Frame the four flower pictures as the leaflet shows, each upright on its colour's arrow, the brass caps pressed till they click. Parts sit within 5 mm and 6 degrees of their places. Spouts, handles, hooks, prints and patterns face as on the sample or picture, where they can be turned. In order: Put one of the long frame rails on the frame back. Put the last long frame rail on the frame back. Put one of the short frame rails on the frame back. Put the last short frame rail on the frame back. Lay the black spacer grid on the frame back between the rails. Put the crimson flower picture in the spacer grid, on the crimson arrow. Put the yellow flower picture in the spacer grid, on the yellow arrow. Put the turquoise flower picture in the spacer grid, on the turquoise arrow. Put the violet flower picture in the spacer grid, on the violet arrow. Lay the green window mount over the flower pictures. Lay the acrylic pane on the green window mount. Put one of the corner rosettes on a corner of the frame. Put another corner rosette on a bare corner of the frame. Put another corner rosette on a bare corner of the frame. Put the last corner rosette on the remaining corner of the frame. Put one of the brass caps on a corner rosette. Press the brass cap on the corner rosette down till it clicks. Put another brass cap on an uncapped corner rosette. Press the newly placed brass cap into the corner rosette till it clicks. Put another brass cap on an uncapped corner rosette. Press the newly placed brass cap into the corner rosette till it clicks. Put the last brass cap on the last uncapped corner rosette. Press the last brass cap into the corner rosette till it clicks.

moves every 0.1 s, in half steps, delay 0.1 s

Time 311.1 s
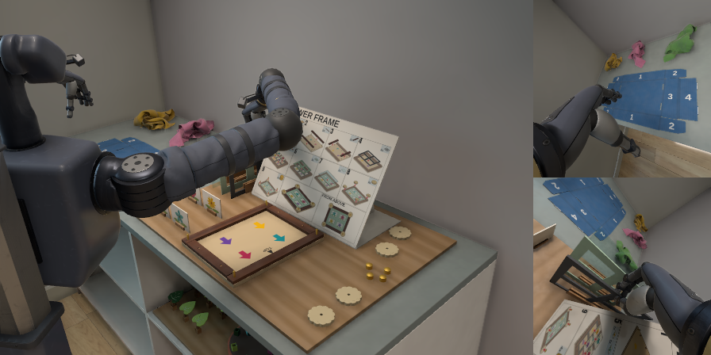C526 R488630607514598511435500576000t515538624i524552625m506552625r490540558l479540553e506589507 L351605612500600500482500402096t515512623i521394624m504394625r487393622l472396602e284596555

R498464500
R500452498r499501499l500501498e495478503
R500446498e493472503
R498448500
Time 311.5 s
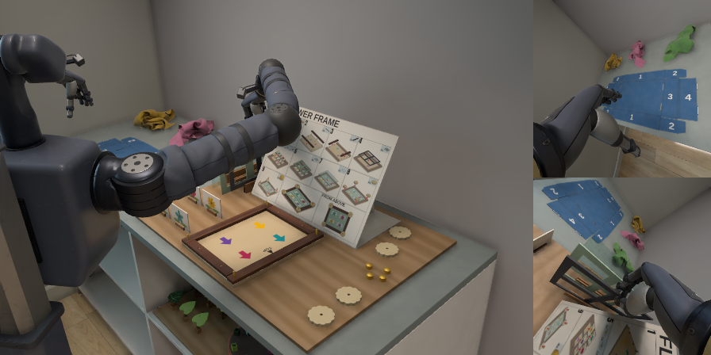C526 R488621607514598512435500576000t515539624i524552625m506552625r490542557l478541551e505585507 L351604612500600500482500402096t515512623i521394624m504394625r487393622l472396602e284596555

R498462500r500502499
R500476500
R502488500
hold
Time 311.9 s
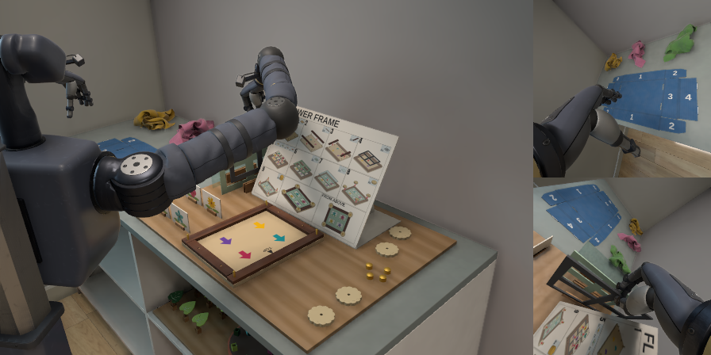C526 R488616607514598512435500576000t515539624i524552625m506552625r490543556l478541551e504583508 L351605612500600500482500402096t515512623i521394624m504394625r487393622l472396602e284596555

hold
hold
hold
R489494494
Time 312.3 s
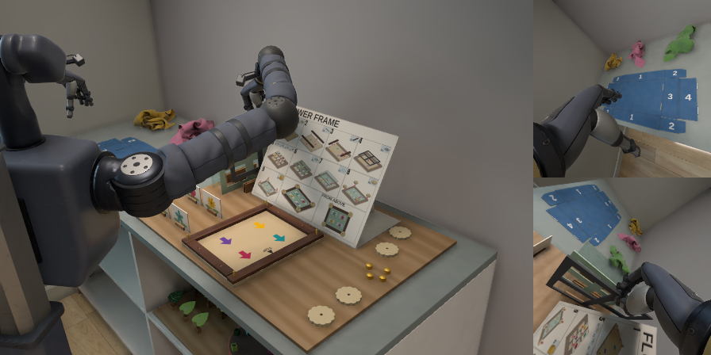C526 R488615607514598511435500576000t515539624i524552625m506552625r490543556l478541551e504583508 L351604612500600500482500402096t515512623i521394624m504394625r487393622l472396602e284596555

R474486486502500500500
R451476474504502503500
R433466461505502505500
R424462452505502505500e516482464
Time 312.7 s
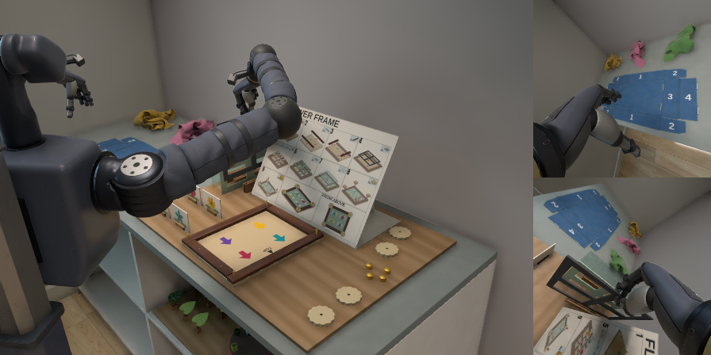C526 R476610601512598514436497576000t515539624i524552625m506552625r490543556l478541551e506582504 L351605612500600500482500402096t515512623i521394624m504394625r487393622l472396602e284596555

R426466444505502505500e516482462
R437472436503502505500e519490458
R451480426e521498453
R467488412e523500445
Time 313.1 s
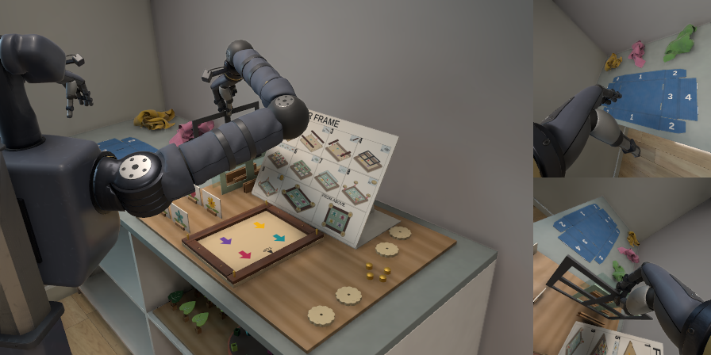C526 R465605589510598517437493577000t515539624i524552625m506552625r490543556l478541551e510579495 L351605612500600500482500402096t515512623i521394624m504394625r487393622l472396602e284596555

R476494403498498500500e526508435
R483498398e525512433
R488502397496498499500
R493508400
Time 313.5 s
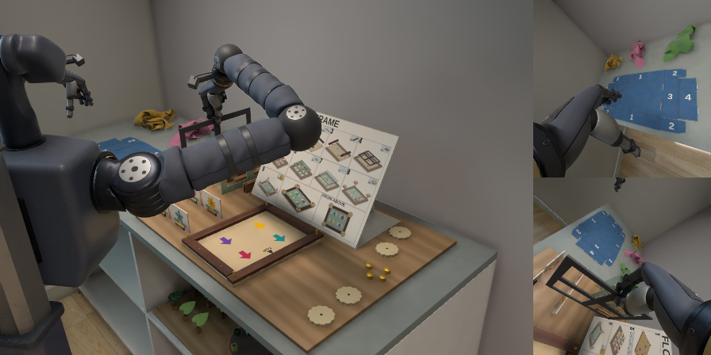C526 R460605568511598516436494577000t515539624i524552625m506552625r490543556l478541551e515582480 L351604612500600500482500402096t515512623i521394624m504394625r487393622l472396602e284596555

R500514407
R511524417
R519534428
R530544440500500502500
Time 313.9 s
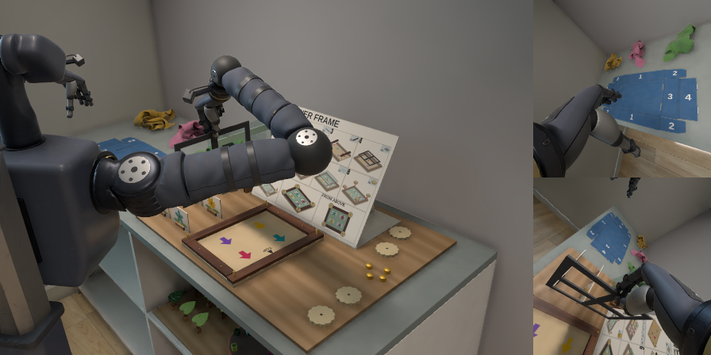C526 R462609550511598516436495577000t515539624i524552625m506552625r490543556l478541551e518590465 L351604612500600500482500402096t515512623i521394624m504394625r487393622l472396602e284596555

R538552447502502502500
R542556454502502502500
R540554462502500502500
R531538472502500502500
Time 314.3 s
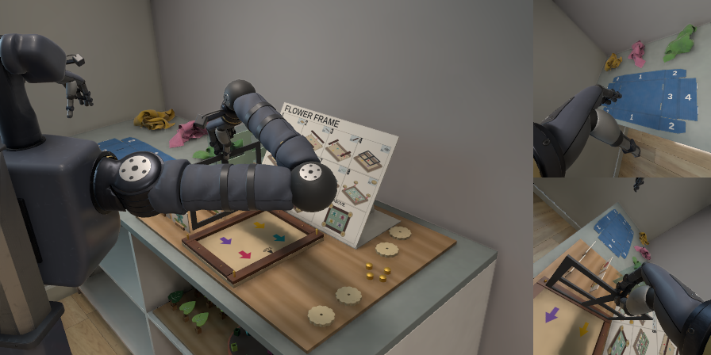C526 R471622539509598517437492577000t515539624i524552625m506552625r490543556l478541551e517600448 L351604612500600500482500402096t515512623i521394624m504394625r487393622l472396602e284596555

R519524483
R509512493
hold
hold
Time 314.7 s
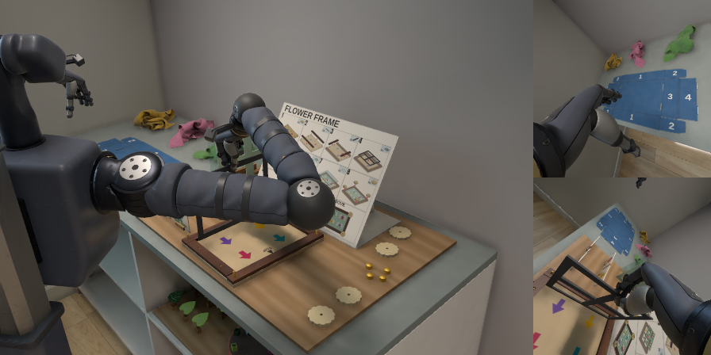C526 R473624538508598517437492577000t515539624i524552625m506552625r490543556l478541551e516602443 L351605612500600500482500402096t515512623i521394624m504394625r487393622l472396602e284596555

hold
R500500500504502503500
R502504500505502505500t503519492i496489495m499491496e496514487
R502510500507502505500
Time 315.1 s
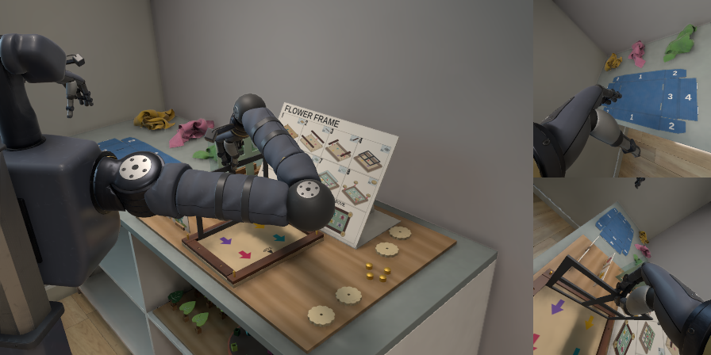C526 R473625538507598520438488577000t515539623i523552625m506552625r490543556l478541551e516603442 L351605612500600500482500402096t515512623i521394624m504394625r487393622l472396602e284596555

R502512502507502505500
R500516500
R503516496
R508514489504500503500
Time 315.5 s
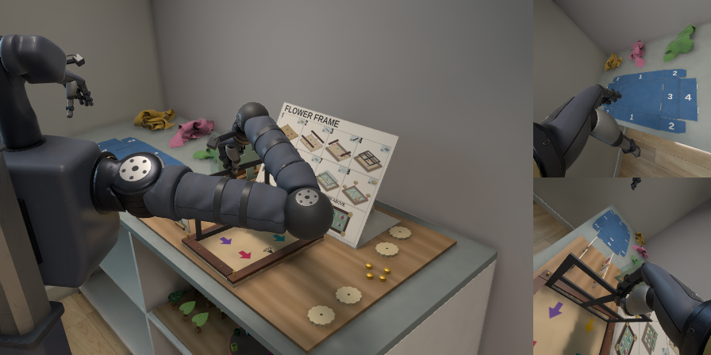C526 R473628538505597523439485577000t515539623i523552625m506552625r490543556l478541551e515605439 L351604612500600500482500402096t515512623i521394624m504394625r487393622l472396602e284596555

R515512480509500507500
R522510473513500510500
R525514469514500512500
R525516469516500515500e459548437
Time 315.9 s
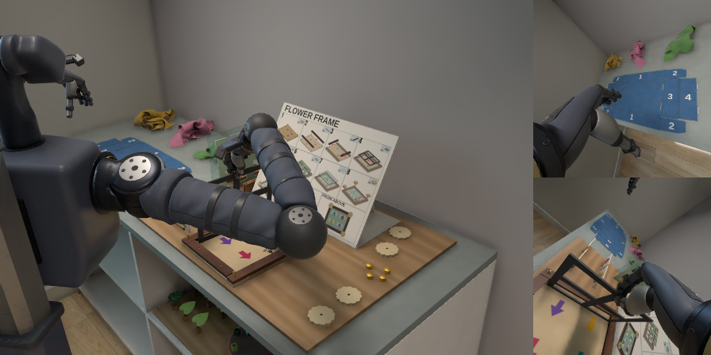C526 R477629533499595531440475576000t515539623i523552625m506552625r490543556l478541551e510611427 L351604612500600500482500402096t515512623i521394624m504394625r487393622l472396602e284596555

R524518473516500515500
R517516482513498510500
R512516488507498507500t502514495i499492497m499493497
R514518490t500505499i500497499m500498499
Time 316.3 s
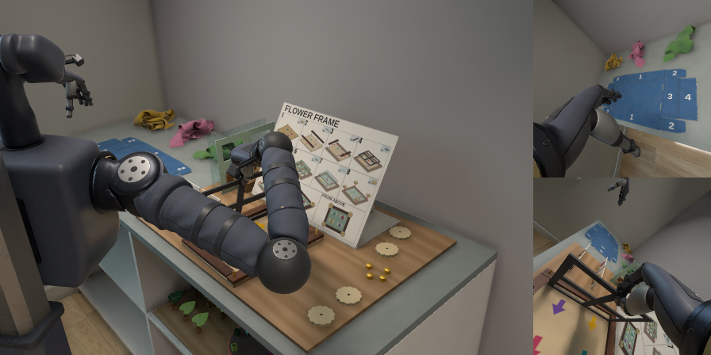C526 R480631528491591540442462572000t515539623i523552625m506552625r490543556l478541551e502619418 L351604612500600500482500402096t515512623i521394624m504394625r487393622l472396602e284596555

R516524486t500499500i500501500m500501500
R517528482t500498500i500502500m500502500
R517524480t500501500i499500500m500500499
R515520480t500500499i499501500m500501500
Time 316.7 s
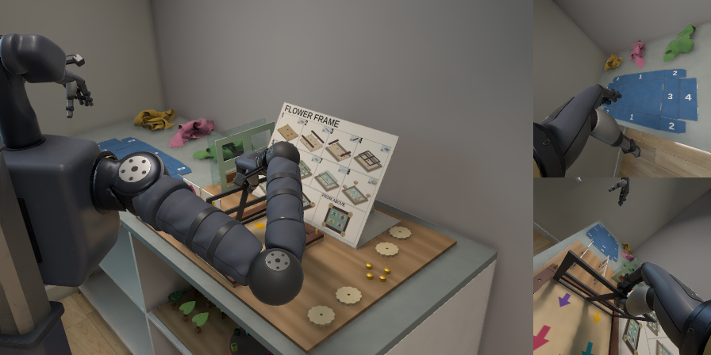C526 R484636525490591540442462572002t515536624i523554626m506553625r490543556l478541551e499621414 L351605612500600500482500402096t515512623i521394624m504394625r487393622l472396602e284596555

R515522480t500497499i500504499m500504500
R515524482t500488500i501517501m500513501r500498503l500500503
R515526484t500493501i501508500m500507501r500497504l500499503
R513526484t500491501i500509500m500510500r500498507l501498506
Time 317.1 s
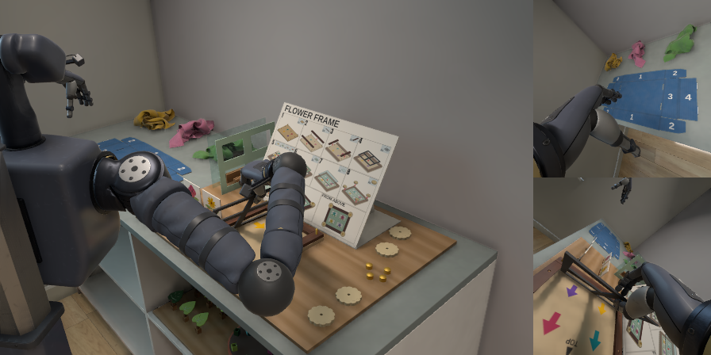C526 R487641521490591540442462572021t515528624i523566626m506563625r490541559l478541553e495623411 L351604612500600500482500402096t515512623i521394624m504394625r487393622l472396602e284596555

R513526484t500496501i500502500m500505500l500499503
R512528486t500494500i500506500m500507500r500500504l500500503e485516492
R510530487i500503500l500500502
R510530489t500495500i500505500m500505500r500500502
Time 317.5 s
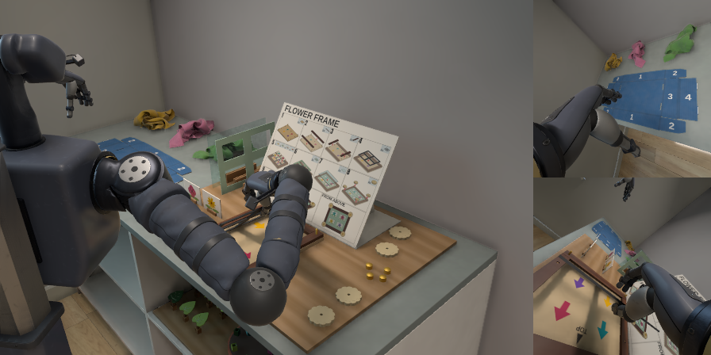C526 R489647518490591540442462572033t515522624i523570626m506570625r490540564l478540557e492626408 L351605612500600500482500402096t515512623i521394624m504394625r487393622l472396602e284596555

R508530489t500496500
R507530491t500495500i500505500m500505500r500500501l501500501
R507532493
R505532493t500495500i500504500m500504500
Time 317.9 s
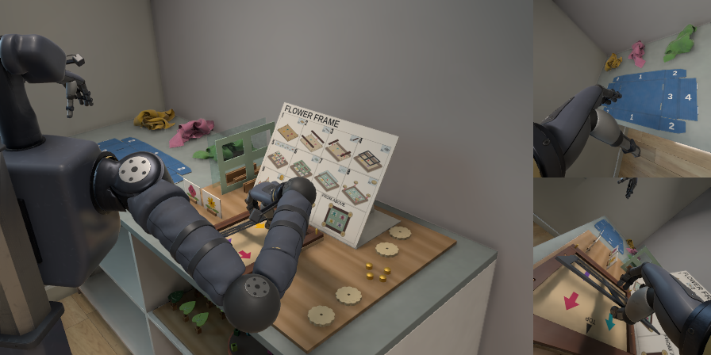C526 R491653516490591540442462572044t515516624i523576626m506576625r490540566l479540559e489628407 L351604612500600500482500402096t515512623i521394624m504394625r487393622l472396602e284596555

R505534495m500503500l500499501
R505534495
R505532495
R503530494e499494496
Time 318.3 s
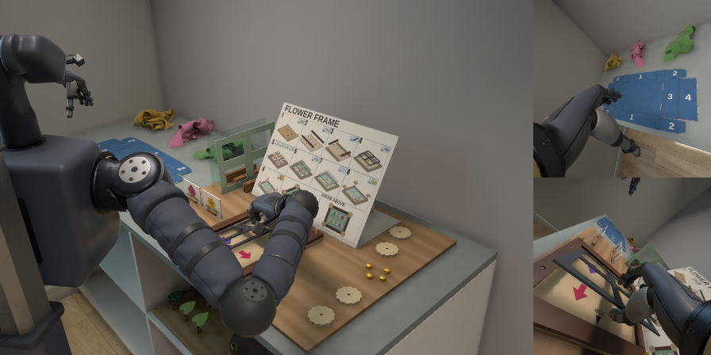C526 R492660515490591540442462572050t514513624i523578626m506578625r490540566l479539560e487629406 L351604612500600500482500402096t515512623i521394624m504394625r487393622l472396602e284596555

R503526494e501486494
R505518493e499492496
R507510491e495500495
R508504489e495502495
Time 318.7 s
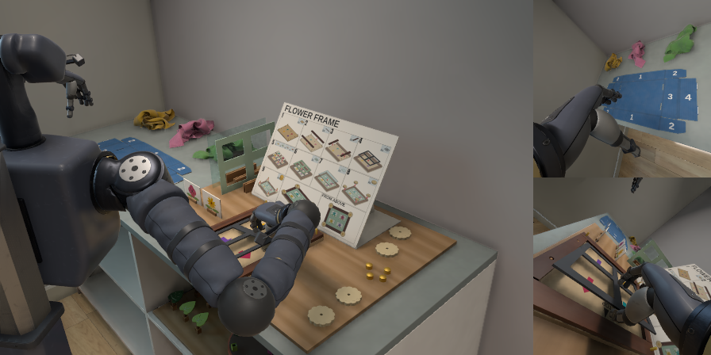C526 R493665513490591540442462572050t514513624i523578626m506578625r490540566l479539560e487628405 L351605612500600500482500402096t515512623i521394624m504394625r487393622l472396602e284596555

R510500489e495500495
R510500489e497496495
R510500489e501486494
R508500489e501482492
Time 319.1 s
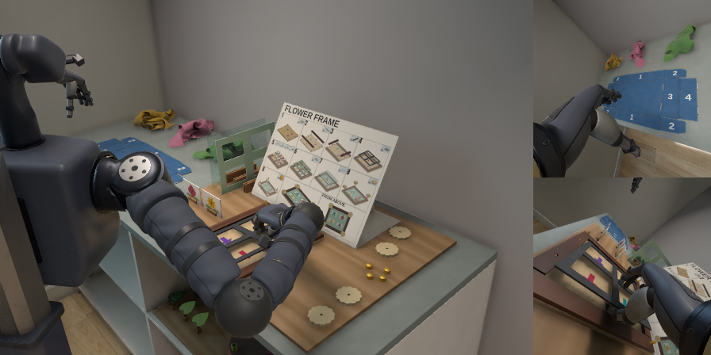C526 R495665511490591540442462572047t515515624i523578626m506578625r490540566l479539560e486627404 L351605612500600500482500402096t515512623i521394624m504394625r487393622l472396602e284596555

R508500489t501497500e501482492
R507502493e501490496
R505502495t501498500e498498498
Rt500497501e498500498
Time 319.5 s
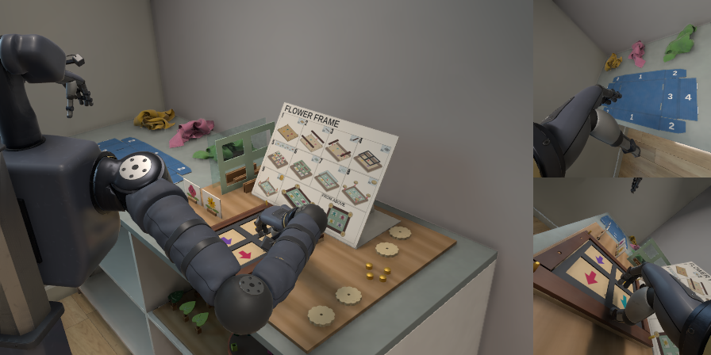C526 R496665509490591540442462572048t515515624i523578626m506578625r490540566l479539560e487624403 L351604612500600500482500402096t515512623i521394624m504394625r487393622l472396602e284596555

hold
Rt500496501
Rt500495500
R502500500
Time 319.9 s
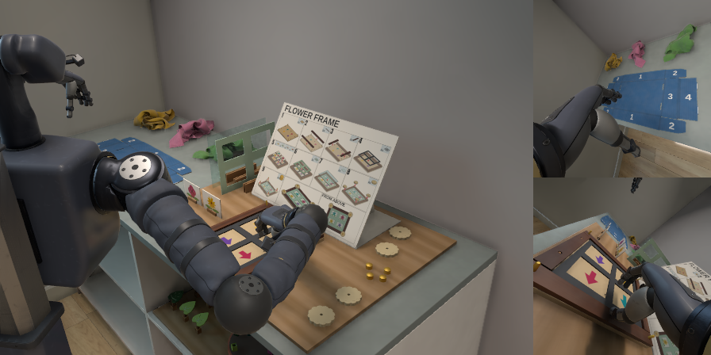C526 R496665509490591540442462572048t515515625i523578626m506578625r490540566l479539560e487624403 L350604612500600500482500402096t515512623i521394624m504394625r487393622l472396602e284596555

R500494500
R500484498t500495500
R500478500t501500500
R500480500t500504500
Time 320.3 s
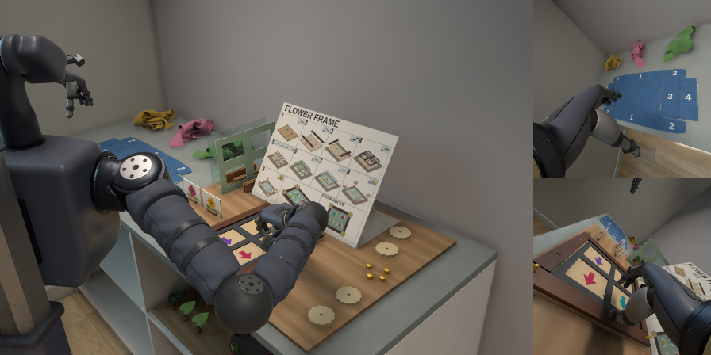C526 R497661509490591540442463572052t515511625i523578626m506578625r490540566l479539560e487623403 L351604612500600500482500402096t515512623i521394624m504394625r487393622l472396602e284596555

R500488500t500505500
hold
hold
hold
R498496500 L500496500
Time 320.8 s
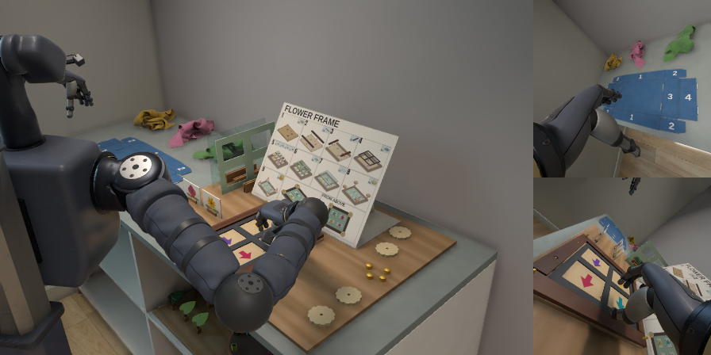C526 R497660509490591540442462572048t515515625i523578626m506578625r490540566l479539560e487623402 L351604612500600500482500402096t515512623i521394624m504394625r487393622l472396602e284596555

R498486500e500488500 L500486500e500488500
R500472500e500474500 L500472500e500474500
R500458500e500462500 L500458500e500462500
R500448500e500456500 L498450500e502456502
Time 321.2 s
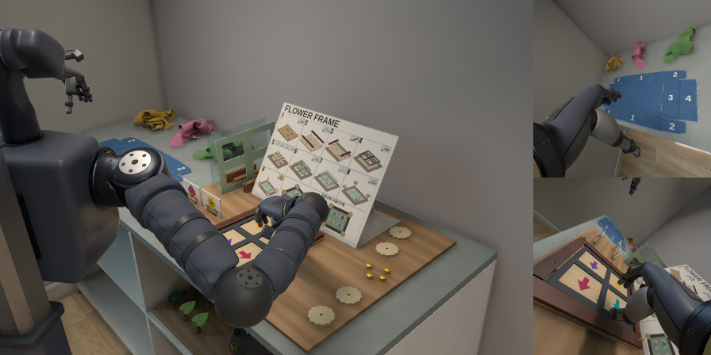C526 R497653509490591540442462572048t515515625i523578626m506578625r490540566l479539560e487618402 L351597612500600500482500402096t515512623i521394624m504394625r487393622l472396602e285591555

R500450500e500454500 L500450500e502454500
R500454500e500454500 L500452500e500454500
R500458500e500456500 L500456500e500456500
R500458500e500458500 L500458500e498458500
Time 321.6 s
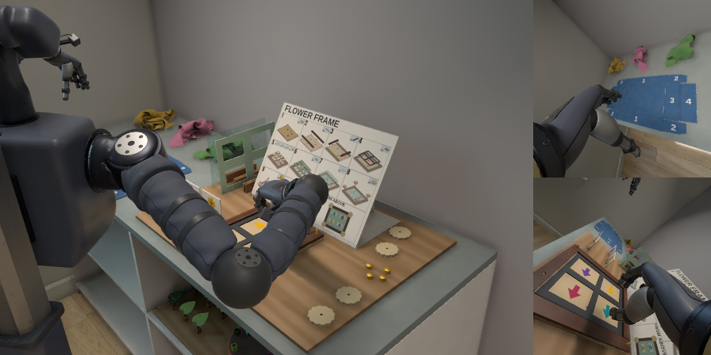C526 R497644509490591540442462572048t515515625i523578626m506578625r490540566l479539560e487608402 L351588612500600500482500402096t515512623i521394624m504394625r487393622l472396602e285581555

R500458500e500458500 L500458500e500458500
R500456500e500456500 L500456500e500456500
R500456500e500456500 L500456500e498456500
R500456500e500456500 L500456498e498456500
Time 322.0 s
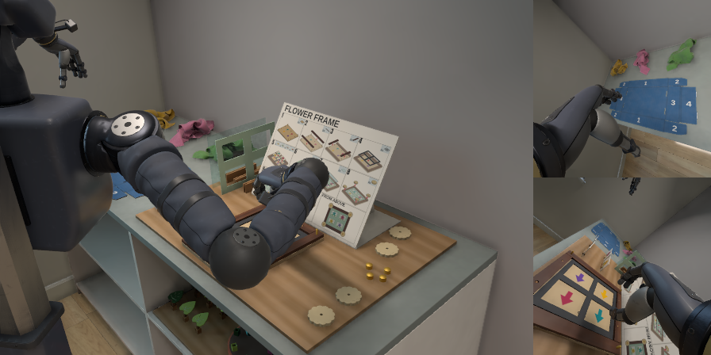C526 R497635509490591540442462572048t515515625i523578626m506578625r490540566l479539560e487599402 L351579612500600500482500402096t515512623i521394624m504394625r487393622l472396602e285571555

R500458500e500456500 L500458498e498458500
R500466500e500458500 L500466500e496462497
R498480500e498470500 L498480500e496474497
hold
